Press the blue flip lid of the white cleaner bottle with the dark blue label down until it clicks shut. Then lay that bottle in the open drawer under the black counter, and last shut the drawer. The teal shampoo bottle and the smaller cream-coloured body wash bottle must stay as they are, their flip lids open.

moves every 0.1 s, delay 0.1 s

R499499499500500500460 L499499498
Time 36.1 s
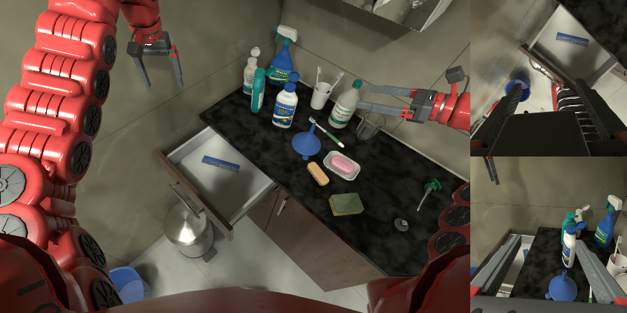C556 R580607369422529555560512579080e611599289 L448612383500600500600500498080e438550335

R497501506500502499460
R495506517500505498460
R493512533500509497460e482506517
R491518547499512496460e471516529
R489523556499515495463e465519535
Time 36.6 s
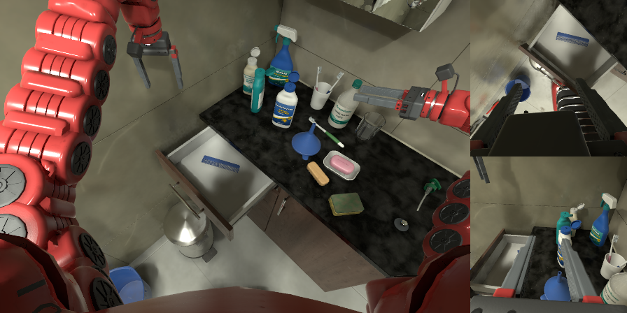C556 R578610378427532560566511574023e607600294 L448612383500600500600500498080e438550336

R488525561499517494500e462516535
R488526562499518494500e460515534
R489525561499518494500e465509532
R489524560499517494500e469504531
R489523560500517494500e476496529 L499499499
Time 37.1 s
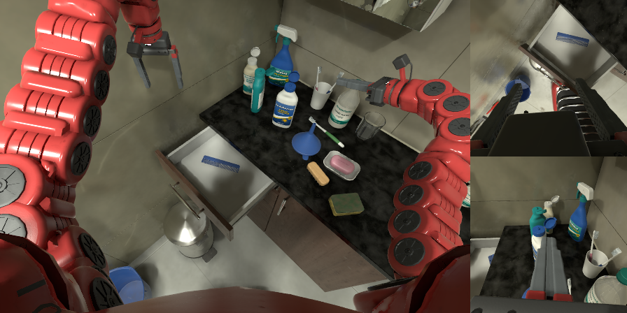C556 R574620402443538573581507559000e595604306 L448612383500600500600500498080e438550335

R490524559500517494500 L500499499
R490524557500517495500
R491522551499515495500
R493518543499513496500
R496510531500510496500 L499499498
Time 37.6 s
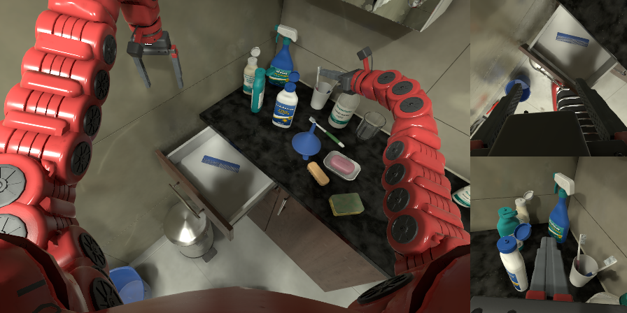C556 R570629423459541581590503544000e589602316 L448612383500600500600500498080e438550335

R498506517
hold
R501499501
L500499498
R500499499500501500500
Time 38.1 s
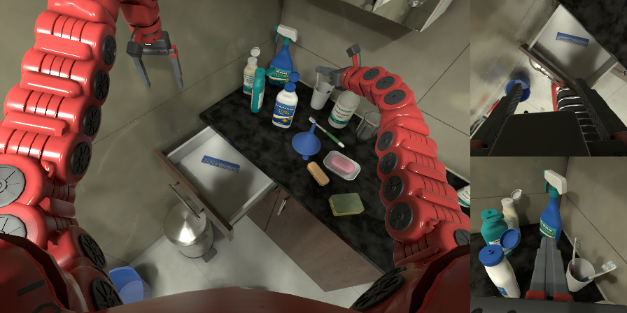C556 R570631429466542584592500538000e586599322 L448611383500600500600500498080e438550335

L500499499
R499498499e496504502
Re494510503
Re491515503
Re490519505
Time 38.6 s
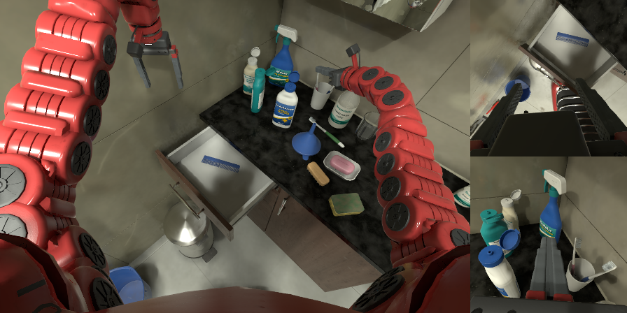C556 R570631430466542584593500537000e584601322 L448612383500600500600500498080e438550335

Re489520506
Re489519506
R498500498
Re493512505
hold
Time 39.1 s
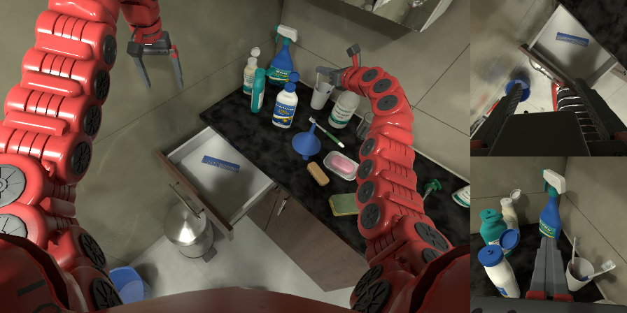C556 R570632429466543584593500537000e580609323 L448612383500600500600500498080e438550335

R499498499e495508504
Re496506504
R499499500
R496506502
R492517504
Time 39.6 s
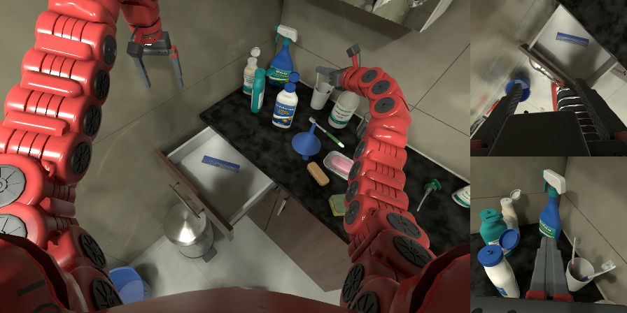C556 R569632429466542584593500538000e579612324 L448612383500600500600500498080e438550335

R488529508
R483535511
R478536511
R474529511
R472518509
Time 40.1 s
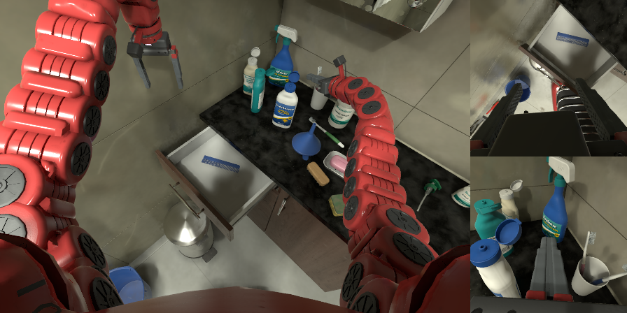C556 R564644433465542584592501538000e576613326 L448612383500600500600500498080e438550335

R474506507
R480492503
R488481500
R493475495
R495474491
